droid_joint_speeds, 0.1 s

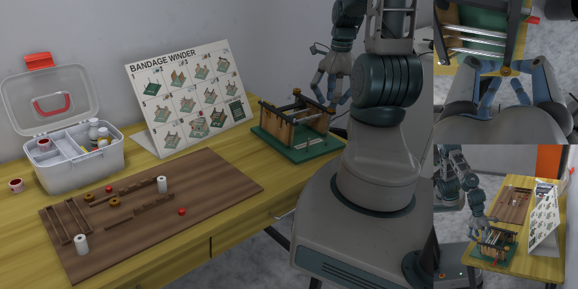R joints 76 -15 13 122 0 45 95, 260 -444 153, 0 -1 -100, -91 -41 0, 37, tips 0 -28 157, 29 0 158, 0 28 157, -29 0 158. Torso joints 582. Base. Camera 32 637 624, 44 -73 -52, -86 -52 0

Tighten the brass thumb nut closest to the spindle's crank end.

[0.07, -0.25, 0.34, -0.54, 0.00, 0.26, -1.68, 0.76, 0.000, 0.000, 0.000, 0.000, 0.000, 0.000, 0.000, 0.000, 0.000, 0.000, 0.000, 0.000, 0.000, 0.000, 0.000, 0.00]
